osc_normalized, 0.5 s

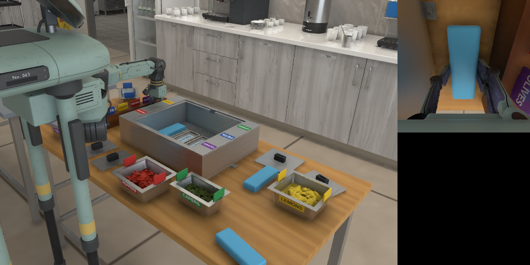R 803 337 30, 0 0 -100, -1 100 0, 55. Base. Camera -293 -947 750, 66 60 -44, 68 -73 2

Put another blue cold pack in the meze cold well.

[-0.001, 0.001, 0.108, 0.000, 0.000, 0.000, 0.25, 0.000, 0.000, 0.000]
